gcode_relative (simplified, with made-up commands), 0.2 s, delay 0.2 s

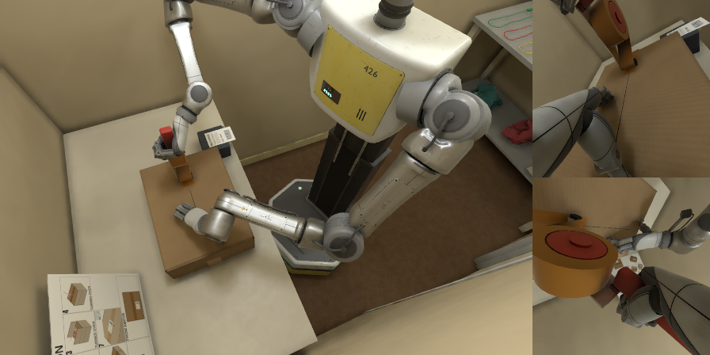R 568 -345 1107, 88 -42 -20, 29 83 -47, 0, tips 23 67 113, 22 44 80, 6 38 77, -10 33 72. L 567 -132 886, 1 0 -100, -22 98 0, 104, tips 6 40 114, 25 -142 112, 6 -143 112, -12 -143 108. Base. Camera 669 272 1886, -34 -35 -87, -74 67 2

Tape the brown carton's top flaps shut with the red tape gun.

T1 G91 G1 X0.1 Y0.7 Z0.0 A-0.2 B0.2 C-0.3 S0.0
T2 G91 G1 X0.6 Y-0.5 Z0.1 A0.0 B0.0 C0.0 S103.6
